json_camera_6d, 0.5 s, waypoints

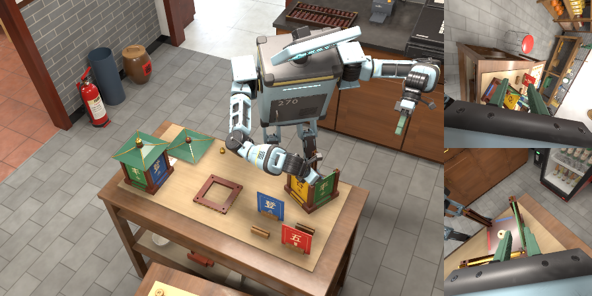R 391 120 1786, 61 27 74, 51 58 -63, 26. L 702 -65 1734, -30 95 11, -42 -3 -91, 40. Base. Camera 1609, -9 -69 -72
{"right": {"position": [0.391, 0.120, 1.786], "rotation": [0.603, -0.766, -0.221, 0.508, 0.583, -0.634], "gripper": 0.026}, "left": {"position": [0.702, -0.065, 1.734], "rotation": [0.858, 0.315, -0.406, -0.419, -0.026, -0.907], "gripper": 0.040}, "base": [0.000, 0.000, 0.000]}

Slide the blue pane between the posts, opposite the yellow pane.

{"right": {"position": [0.245, 0.119, 1.771], "rotation": [0.712, -0.463, -0.528, -0.048, 0.718, -0.694], "gripper": 0.026}, "left": {"position": [0.702, -0.065, 1.734], "rotation": [0.858, 0.315, -0.406, -0.420, -0.025, -0.907], "gripper": 0.040}, "base": [0.000, 0.000, 0.000]}
